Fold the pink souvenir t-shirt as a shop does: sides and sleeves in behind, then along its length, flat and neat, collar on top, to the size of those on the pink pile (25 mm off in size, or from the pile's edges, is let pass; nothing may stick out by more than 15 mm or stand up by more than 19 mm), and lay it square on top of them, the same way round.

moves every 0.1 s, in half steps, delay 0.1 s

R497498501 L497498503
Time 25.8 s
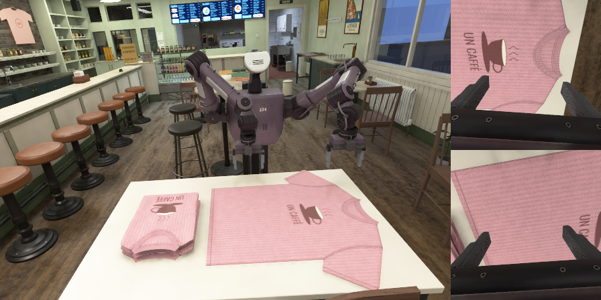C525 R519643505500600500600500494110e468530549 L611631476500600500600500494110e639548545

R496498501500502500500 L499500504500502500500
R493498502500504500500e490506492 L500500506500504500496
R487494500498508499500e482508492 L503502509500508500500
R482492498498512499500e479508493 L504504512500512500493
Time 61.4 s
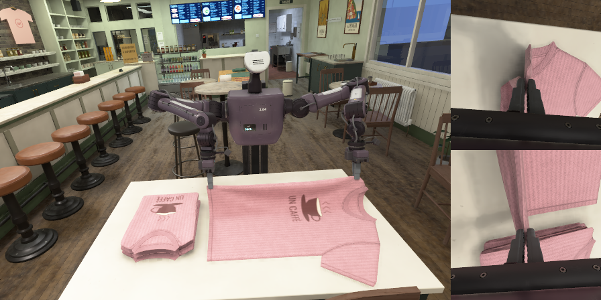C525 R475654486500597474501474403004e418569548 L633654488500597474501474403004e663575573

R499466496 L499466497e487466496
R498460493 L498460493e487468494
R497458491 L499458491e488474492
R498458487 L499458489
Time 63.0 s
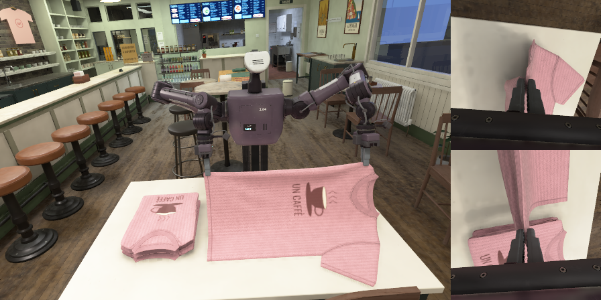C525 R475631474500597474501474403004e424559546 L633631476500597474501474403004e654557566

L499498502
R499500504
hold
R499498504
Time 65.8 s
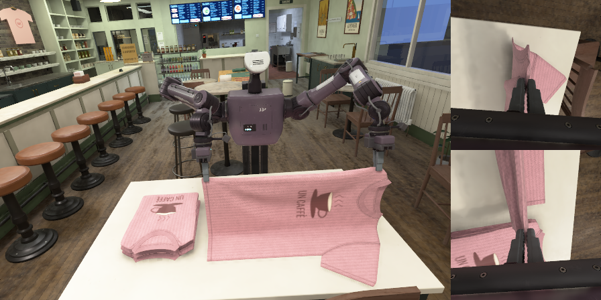C525 R475625453500597474501474403004e438553537 L634625454500597474501474403004e642549549

R497498495 L498496493
R498498499
hold
hold
hold
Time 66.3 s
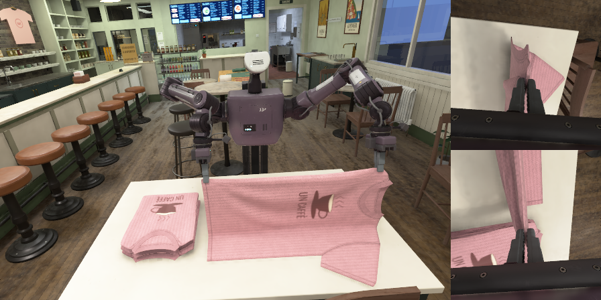C525 R475625451500597474501474403004e439554535 L634625453500597474501474403004e641549547

hold
hold
hold
hold
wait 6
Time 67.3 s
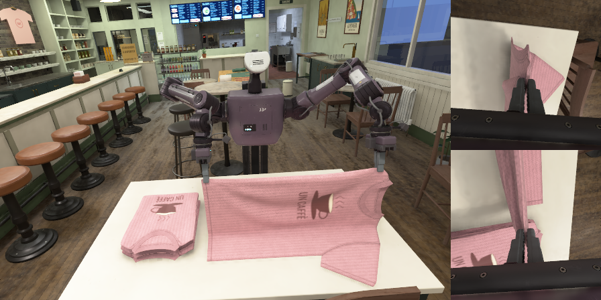C525 R475625451500597474501474403004e439554535 L634625453500597474501474403004e641549547

hold
hold
hold
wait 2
R496544564502498501500 L501544566502500501500
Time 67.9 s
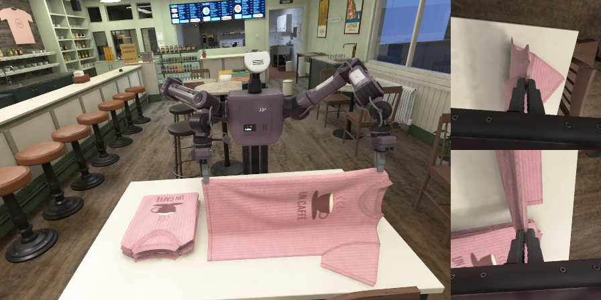C525 R475625451500597474501474403004e439554535 L634625453500597474501474403004e641549547

R495590625 L502590627
R497602636500500500500 L497602638502500501500
R498594613502500501500e444554524 L497592613
R496598594504500499500 L498596594504498499500
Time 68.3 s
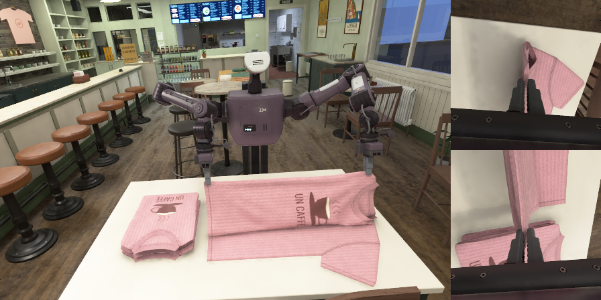C525 R475640471500597475501475403004e426560543 L634640473500597475501475403004e654559562

R497596585504500499500 L496596587506500500500e531558546
R497580592504500499500 L497580592e508512553
R497564598504500499500 L499562599505500497500e491472552
R497558600504500499500 L499556605e483462545
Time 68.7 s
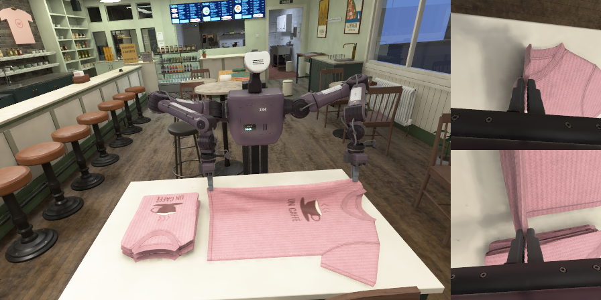C525 R475660491500597478501478403004e417571548 L633660492499597478501478403004e661570574

R497560598504500499500 L498560601504500499500e484468537
R498570590506500500500e479556514 L500570590508500501500
R498578577508500501500e481570506 L501578580510500501500
R497562560508500501500e488556504 L500562563508500501500
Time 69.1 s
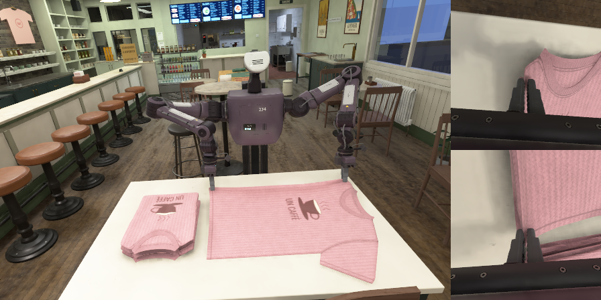C525 R474674512500598481501481402004e412580553 L633674514500598482501482402004e658563582

R498536544506500500500e491536510 L500536546
R498518533e495522509 L499520534503500499500
R498510527e499512504 L498510525
R499506515e500506500 L499504516
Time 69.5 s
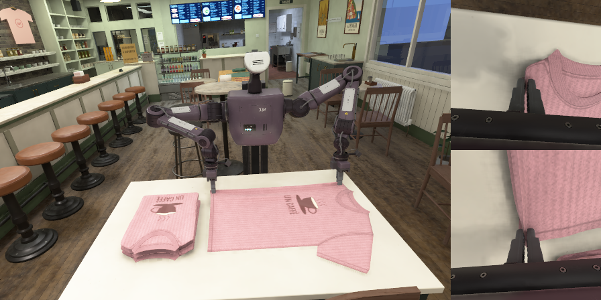C525 R474684522500599486501486401004e409589555 L633684524500599486501486401004e658563582

L500502506
hold
hold
hold
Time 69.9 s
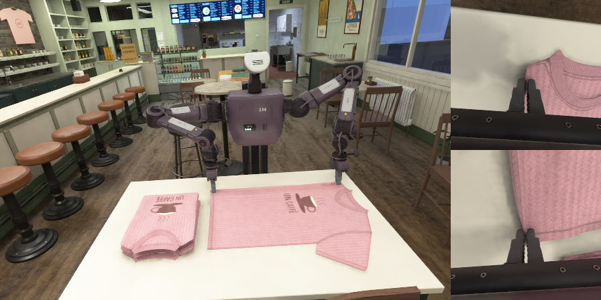C525 R474685524500599486501486401004e409590555 L633685526500599486501486401004e658562582

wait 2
B496500500
B485499500
R498498506 L501498504 B470498500
B460497500
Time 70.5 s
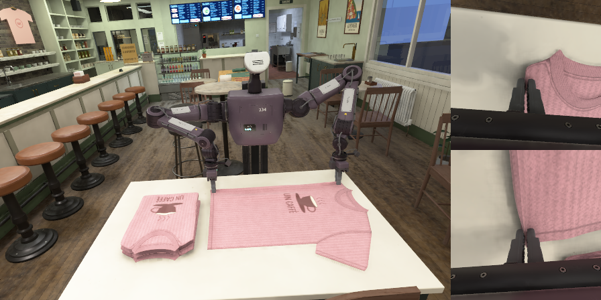C525 R474685525500599486501486401004e409590558 L633686527500599487501487401004e657562584

B462497500
B474498500
R499504491502500501500
hold
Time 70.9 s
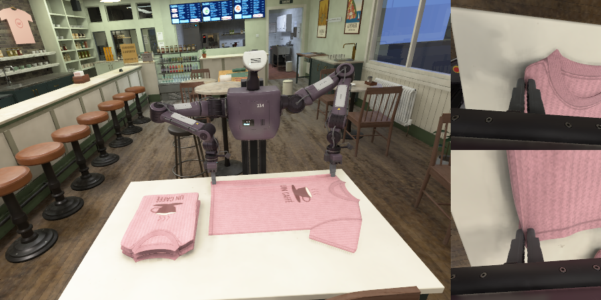C525 R474684544500599485501485401004e408590574 L632684546500599485501485401004e657562600

hold
hold
hold
hold
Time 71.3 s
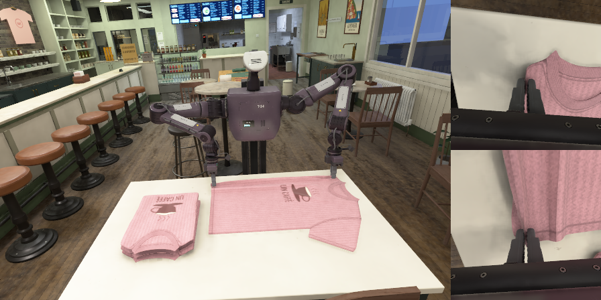C525 R474686540500599487501487401004e409590572 L632686542500599487501487401004e657563599

hold
hold
hold
hold
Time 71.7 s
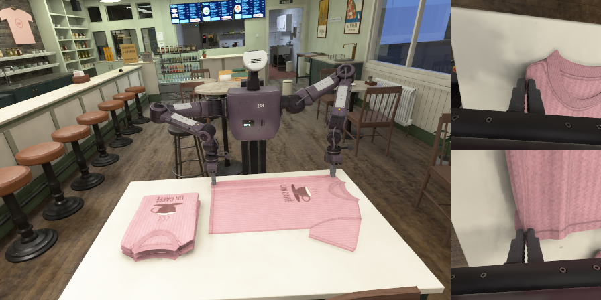C525 R474685542500599486501486401004e409590573 L632685544500599486501486401004e657562599

hold
R499496502 L499496502
R498492499 L500492500
R499488496 L499488496498500499500
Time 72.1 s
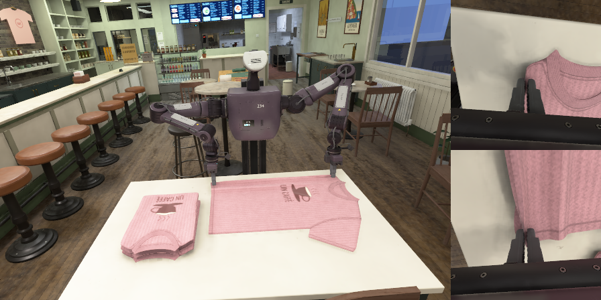C525 R474685542500599486501486401004e409590573 L632685543500599486501486401004e657562599

R500486494498502499500 L498484493
R499480489 L499478489497500501500
R498474487496500501500 L500474487497500501500
R499472485 L501472485496500499500
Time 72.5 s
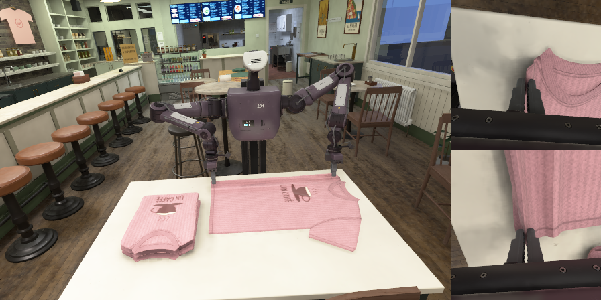C525 R474682540500599485501485401004e409589573 L632682541500599485501485401004e656561601

R500470481496500501500 L500470481496500499500
R500466475496500501500 L499466477496500501500
R499466472496500501500 L501464473496500501500
R499466470496500501500 L499466470494500500500
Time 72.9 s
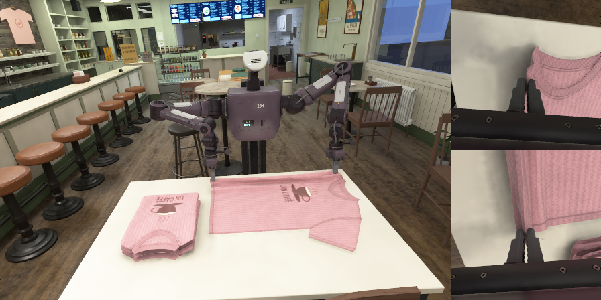C525 R474675535500598482501482402004e409587573 L632675537500598482501482402004e655559603

R500466468494500500500 L500466468
R501468466 L501466466496500499500
R499470466496500499500 L501468466494500500500
R498472468494500500500 L500474468
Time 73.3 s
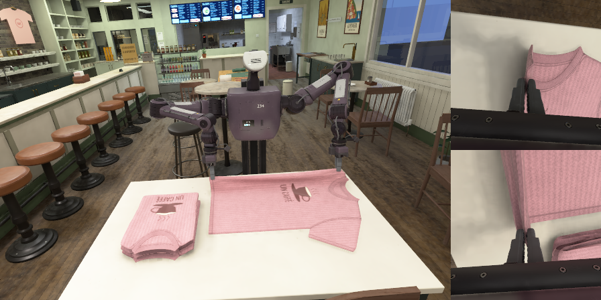C525 R474668528500598479501479402004e410584572 L633668530500598479501479402004e655559603

R499474470494500500500e506482494 L499476470496500499500
R500480475 L501478473496500499500
R500482475496500501500 L502482475496500501500
R501486479 L500486481
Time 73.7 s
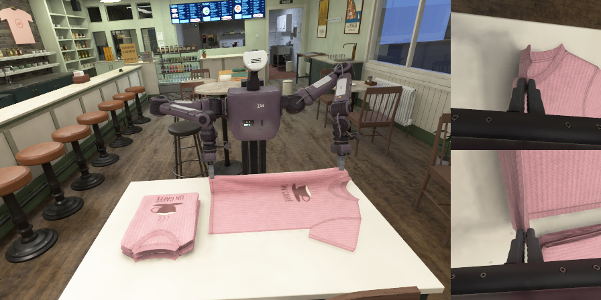C525 R474663521500597476501476403004e411581571 L633662522500597476501476403004e656560601

R499488485 L499488485498500499500
R497492491498500499500 L499492489
R497496495 L500494494498500499500
R499496497
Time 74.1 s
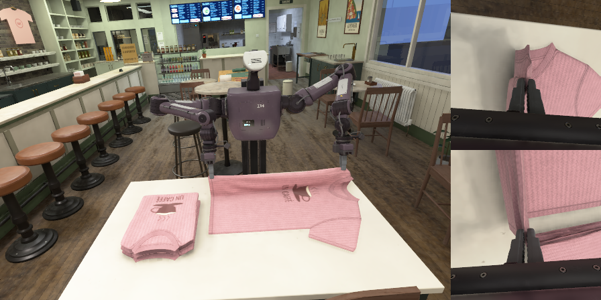C525 R474660517500597474501474403004e412580570 L633660518500597475501475403004e657561599

L499498502498500499500
hold
R499500502 L499498502
hold
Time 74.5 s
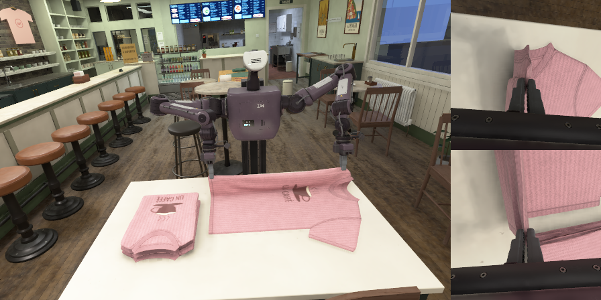C525 R474660516500597474501474403004e412580570 L633660518500597474501474403004e657561600

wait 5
R500464462e513476485 L502464463
R499444439500500500500e526454477 L501442439
R499506497504500501500e508484494 L501506498504500499500e500498481
R497588579506500500500e482532515 L499588580506500500500e491488516
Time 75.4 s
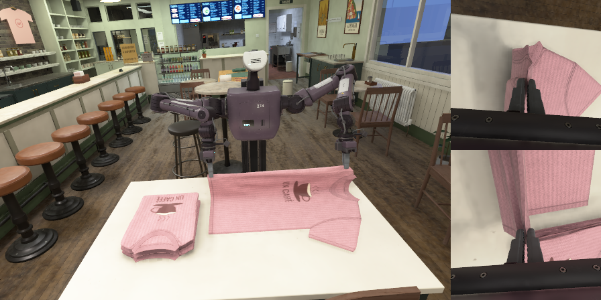C525 R474654509500597474501474403004e414575567 L633654511500597474501474403004e658563595

R495620625506500500500 L497618623506500500500e493490527
R497600625511500499500 L497598625511500499500
R499574611517500499500 L497572611515500501500
R498550582517500499500 L500548584515500501500
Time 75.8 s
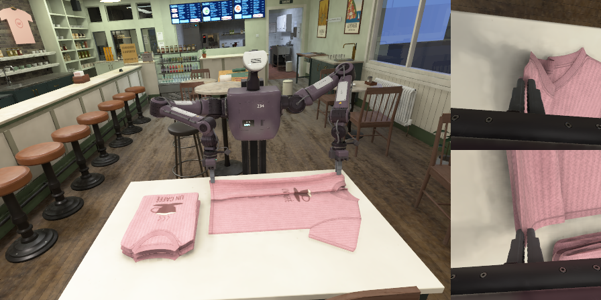C525 R474675530500598480501480402004e410583571 L633675532500598481501481402004e656560599

R500532559513500500500e490536511 L499530561513500500500
R499522542508500501500e494530506 L499522540509500499500
R497522528506500500500e497518503 L499522529506500500500
R499514515 L501514517
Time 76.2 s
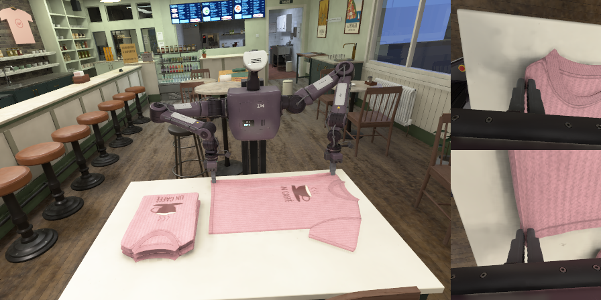C525 R474683544500600490501490400004e408590574 L632683546500599489501489401004e656559599

L502504507
hold
hold
hold
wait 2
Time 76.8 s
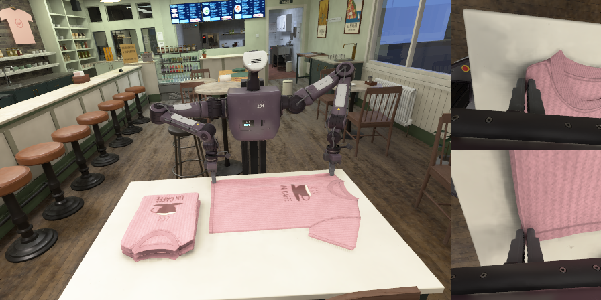C525 R474685546500600491501491400004e408591574 L632685548500600491501491400004e656560599

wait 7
R499500502500500500515 L499500502501500498515
hold
hold
L499498502
hold
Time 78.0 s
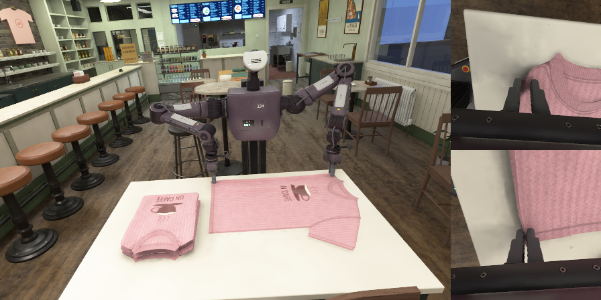C525 R474685546500600491501491400009e408591574 L633685548500600491501491400019e656560598

R499500502500500500497
R499500502500500500490
R499498502500500500490
R499498502500500500490
R499500502500500500510
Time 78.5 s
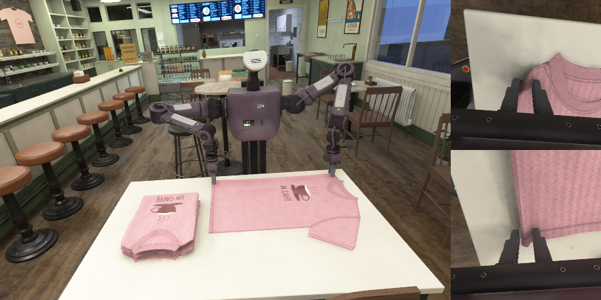C525 R474685546500600492501492400019e408591574 L632685548501600491501491400019e656560598

R499500502500500500510
hold
hold
hold
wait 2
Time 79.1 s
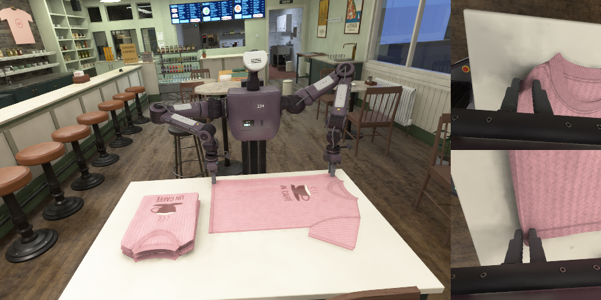C525 R474685546500600492501492400015e408591574 L632685548500600491501491400019e656560598

hold
R499494502e500508500 L499494502
R499488502500500500506e495518509 L499488502502500501506
R502484501e495536509 L499482502e497498501
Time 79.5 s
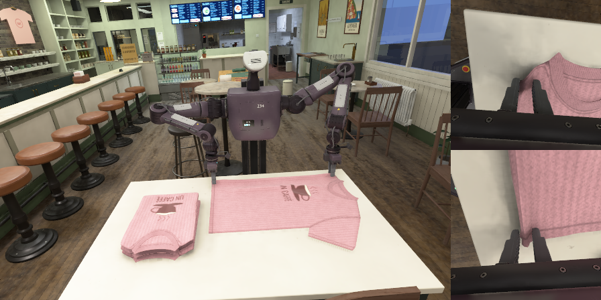C525 R474685546500600492501492400018e408592574 L632685548500600491501491400019e656560599

R500484500502500501500e496550511 L499482502e494490506
R496484501e497534508 L500480500502500501500e492490506
R496482499502500501507 L500480500502500501513e491492503
R499486497 L501468498503498499500
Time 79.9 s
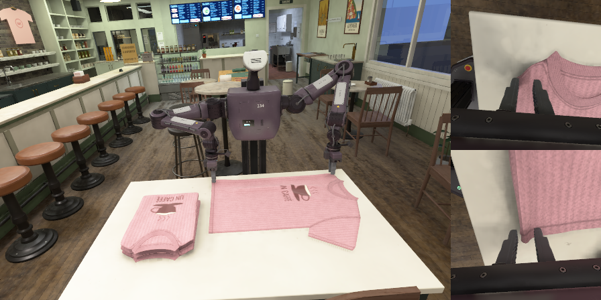C525 R474681546500600493501493400024e407600576 L632681548500600493501493400025e655558600

L499456496504498499500
L499464496504500499500
hold
hold
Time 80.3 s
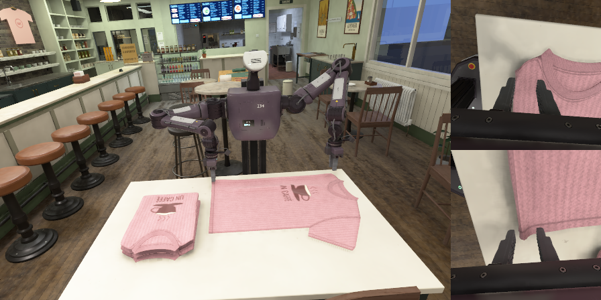C525 R474680545500600493501493400031e407599576 L632674547501600496501496400032e652554602

hold
hold
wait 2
L497500501
hold
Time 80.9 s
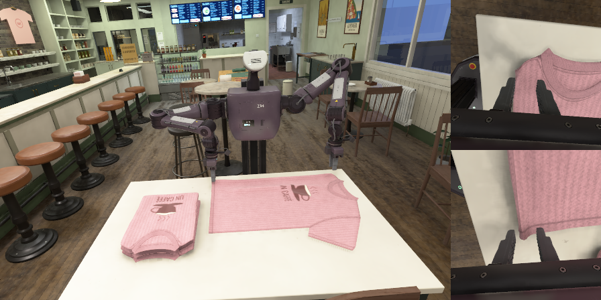C525 R474680545500600493501493400031e407599576 L633674547501600496501496400032e652554602

hold
R499498496 L500498494
R501494485 L499496485
R501492473502500501500 L499492470
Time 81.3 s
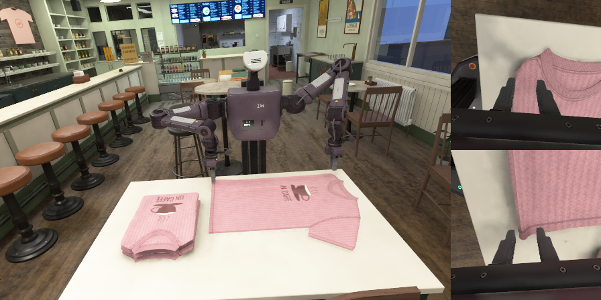C525 R474680545500600493501493400031e407599576 L632674546501600496501496400032e653555601

R501490460502500501503e509490473 L502492456502500501503
R501486446503500499500 L500492441
R502484431503500499504 L500492430500500500504
R502486423 L500492422500500500500
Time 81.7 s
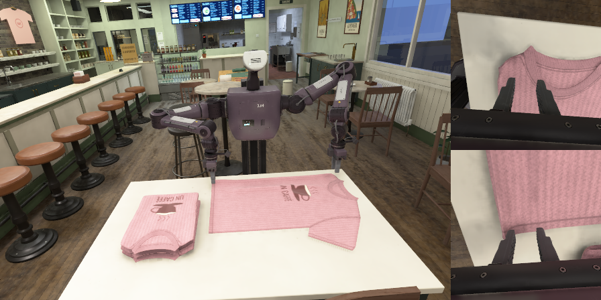C525 R474677536500600495501495400031e409597570 L632672536500600497501497400032e656560595

R502488418500500500506e531430449 L500492418502500501505e516550434
R502490418e538408449 L502496418e502534429
R497486413500502500500e543422451 L503498421e488508427
R500492418e543460453 L500502422
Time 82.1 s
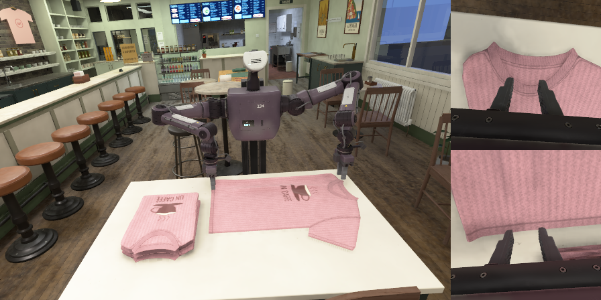C525 R475675518500600496501496400037e416587560 L633671518500600498501498400037e660570581

R500498422502500501503 L496506423500500500503
R499504426 L496510429
R500508430 L497514434500502500500
R502512437501500498500 L497518440
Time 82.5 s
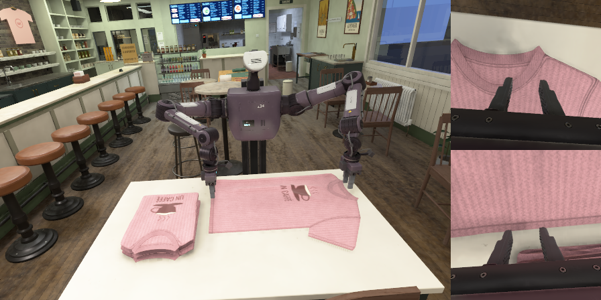C525 R475675500500600498501498400040e425582550 L633673501500600499502499400040e653566565

R502516444 L499522445500500500503
R500522454502500501500 L500526454
R500526462502500501503 L499528464
R501524473 L500526475500500500500
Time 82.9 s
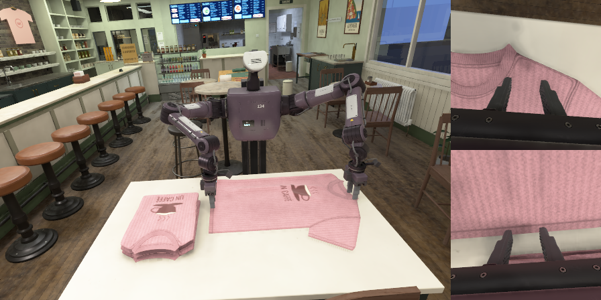C525 R475679487500600500501500400040e432584543 L633678488500600500501500400043e645567552

R499522483 L499522485
R499518491500500500500 L499516491
R497510497 L499510496
R500504500
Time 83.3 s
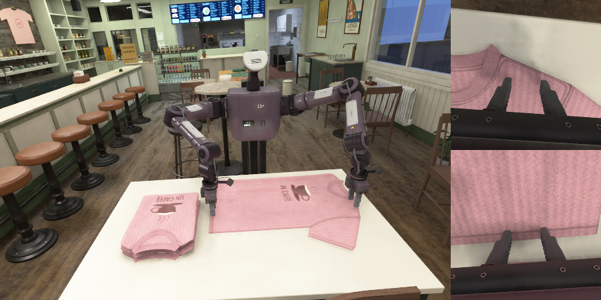C525 R475684482500600501501501400043e436586539 L633684484500600500501500400043e642570546

hold
hold
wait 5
L499496504
hold
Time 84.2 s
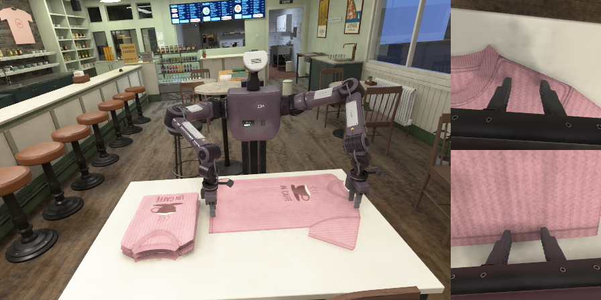C525 R476685482500600501501501400043e436587539 L633684483500600500501500400043e642571546

hold
hold
R499502502 L499502502
R500508500 L498508499
R501514498 L499514496
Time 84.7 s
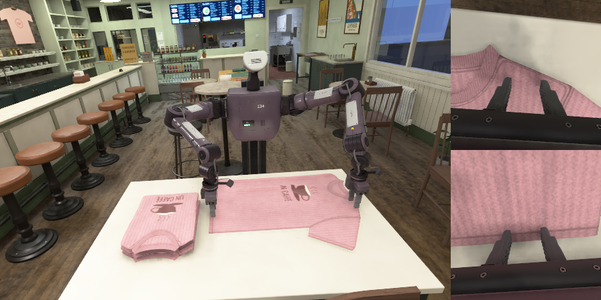C525 R476685482500600500501500400043e437587539 L633685484500600500501500400043e642571546

R501516496 L499516496
R501514496 L499512497
R500508500 L499508502
R499508502 L499506502
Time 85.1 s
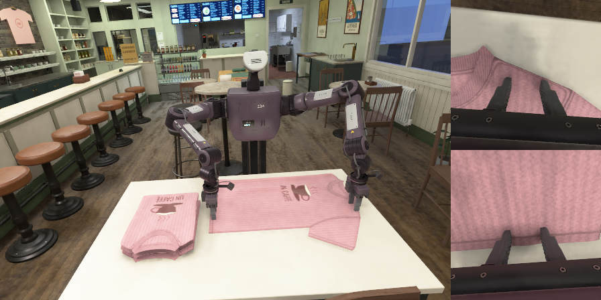C525 R476688481500600500501500400043e438588538 L633688482500600500501500400043e641573544

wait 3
R499506502
hold
R499506502500500500493 L499506502500500500494
hold
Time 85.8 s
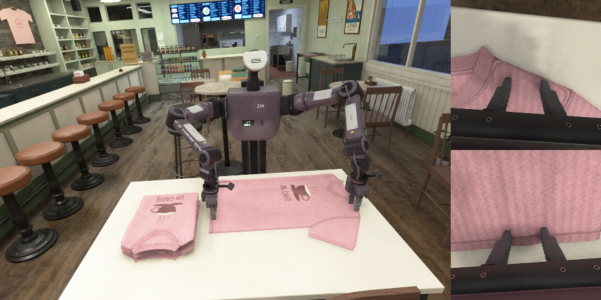C525 R476688481500600500501500400043e438589537 L633688482500600500501500400043e641573544

R499504502 L499504502500500500494
R501504503500500500504
hold
R499506504
